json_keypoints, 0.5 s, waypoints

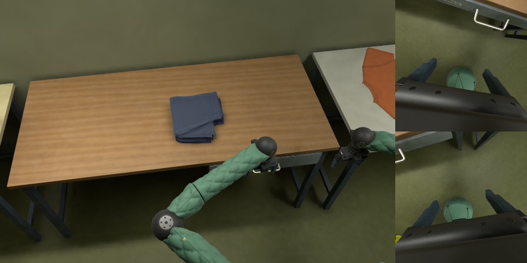R 705 -217 273, 0 0 -100, 0 -100 0, 110. L 724 182 264, 1 0 -100, 1 -100 0, 110. Base. Camera -48 547 1656, 60 -7 -80, -13 -99 -2
{"right": {"points": [704.1, -217.1, 392.9, 704.2, -152.2, 272.9, 704.9, -281.8, 272.8]}, "left": {"points": [723.0, 181.9, 383.6, 724.5, 117.1, 263.6, 723.4, 246.7, 263.6]}, "base": [0.0, 0.0, 0.000]}

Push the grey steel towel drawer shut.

{"done": true}
